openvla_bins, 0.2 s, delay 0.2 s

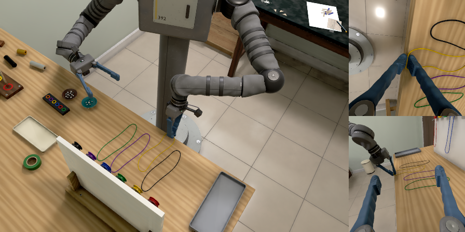R -289 -125 1225, 71 66 -25, -68 56 -47, 124. L -13 78 1299, -17 80 58, -54 41 -73, 1. Camera 1093, 8 -60 -80

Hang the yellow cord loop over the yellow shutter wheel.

128 128 128 128 128 128 255 126 121 111 128 128 128 0
